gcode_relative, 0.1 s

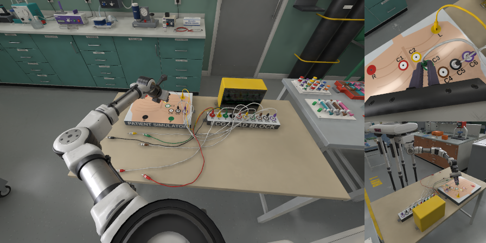R 934 -72 917, 45 -39 -80, -62 -78 3, 11. Base. Camera 248 -17 1469, 66 -15 -74, -22 -98 0

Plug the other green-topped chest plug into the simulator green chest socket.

G91 G1 X0.3 Y-0.2 Z-0.6 A0.0 B0.0 C0.0 S0.2
